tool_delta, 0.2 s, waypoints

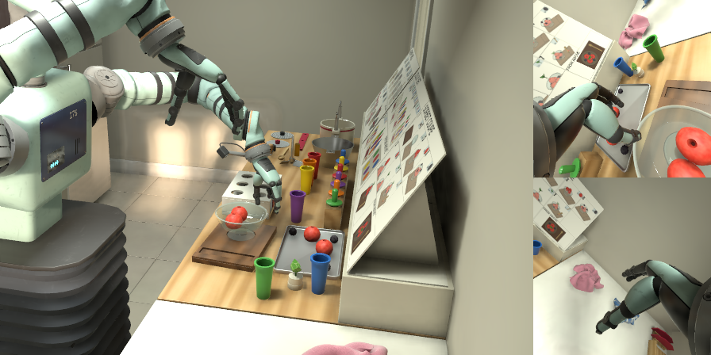R -83 235 813, 0 100 0, 98 0 -19, 81, tips 13 -10 103, 18 89 104, 3 90 105. L 21 581 1304, -1 100 0, -69 -1 72, 33, tips 13 -8 104, 12 -71 105, 5 -36 63. Base. Camera 697, 1 36 93, 100 -3 0

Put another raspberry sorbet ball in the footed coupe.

R500500500500500500500 L470458506500499498501t500500500i500500500m500500500 B500500500
